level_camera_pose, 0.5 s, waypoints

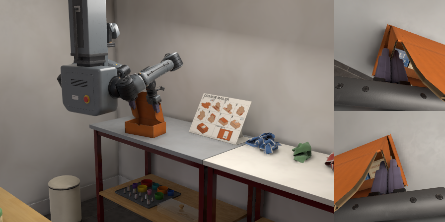R -69 614 2735, 22 92 31, 74 5 -68, 6. L -241 614 2850, 20 92 33, 90 -5 -42, 6. Base. Camera 790, 0 22 98, 100 0 0
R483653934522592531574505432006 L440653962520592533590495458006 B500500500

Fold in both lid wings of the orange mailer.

R478667925543564564581505442000 L434667955543564564585496447000
